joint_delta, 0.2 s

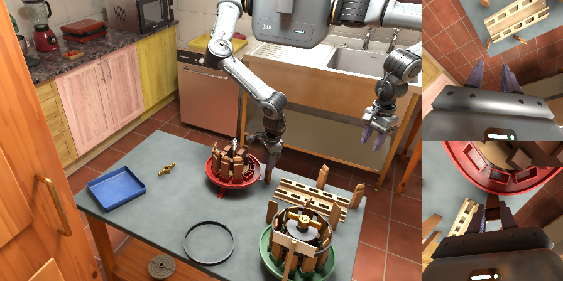R joints 67 -9 -113 69 -64 -14 35, 369 88 908, 0 0 -100, -71 -70 0, 33. L joints 111 84 -126 124 -76 -7 -88, 326 423 1101, 0 0 -100, -58 -81 0, 40. Torso joints 776. Base. Camera 1360 367 1731, -72 -40 -58, -48 87 0

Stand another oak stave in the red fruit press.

R500500500500500500500467 B500500500
